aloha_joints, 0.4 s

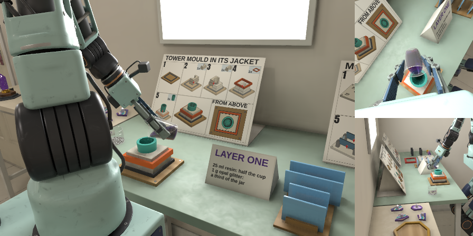R joints -58 15 -18 131 -47 43 124, 403 120 921, 40 -40 -82, -71 -70 0, 56. Torso joints 305. Base. Camera -181 -325 1230, 78 51 -36, 53 -85 -6
[-1.012, 0.263, -0.309, 2.283, -0.822, 0.750, 2.162, 0.40, 0.305, 0.000, 0.000, 0.000]

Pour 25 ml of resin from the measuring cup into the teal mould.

[-1.120, 0.330, -0.317, 2.296, -0.959, 0.835, 2.384, 0.39, 0.305, 0.000, 0.000, 0.000]
